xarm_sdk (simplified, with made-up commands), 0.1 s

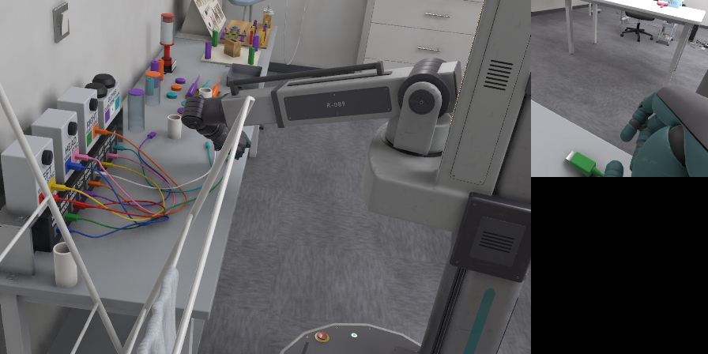R 562 -188 55, 19 -46 -87, -92 -39 0, 9, tips 18 28 104, 18 67 105, 7 36 87, -9 31 79, -18 32 70. Base. Camera 51 1366 874, 22 -85 -48, -95 -30 10
arm.set_servo_cartesian([562.2, -188.3, 55.0, 179.8, -30.1, -67.0])
arm.set_gripper_position(80)
arm.move_thumb(17.8, 27.7, 104.3)
arm.move_index(17.5, 67.3, 105.3)
arm.move_middle(6.7, 35.7, 86.9)
arm.move_ring(-9.1, 31.1, 78.6)
arm.move_little(-18.1, 32.2, 70.0)
base.move(0.0, 0.0, 0.0)

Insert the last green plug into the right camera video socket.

arm.set_servo_cartesian([565.7, -187.3, 27.1, 180.0, -29.8, -67.0])
arm.move_thumb(17.8, 27.8, 104.3)
arm.move_index(17.4, 67.5, 105.1)
arm.move_middle(6.7, 35.6, 86.4)
arm.move_ring(-9.2, 31.0, 78.2)
arm.move_little(-17.6, 31.9, 69.9)
base.move(0.2, 0.0, 0.0)
